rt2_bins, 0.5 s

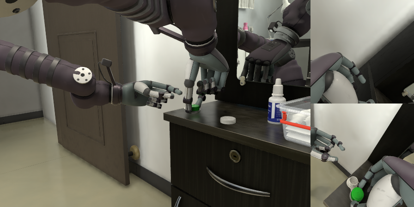R 684 -395 640, 1 21 -98, 100 -6 0, 16, tips 15 19 139, 15 65 140, 7 35 79, -9 32 70, -22 32 62. L 767 -293 644, 10 -99 -12, -99 -10 0, 22, tips 15 -15 140, 15 -69 141, 6 -35 80, -9 -32 70, -22 -32 63. Camera 92 -680 789, 81 54 -21, 55 -84 -4

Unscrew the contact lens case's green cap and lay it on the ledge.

0 128 128 128 128 128 128 255 127 134 127 128 123 127 128 128 123 128 129 124 128 129 125 128 128 128 128 128 128 205 128 128 128 128 128 128 128 128 128 128 128 128 128 128 128
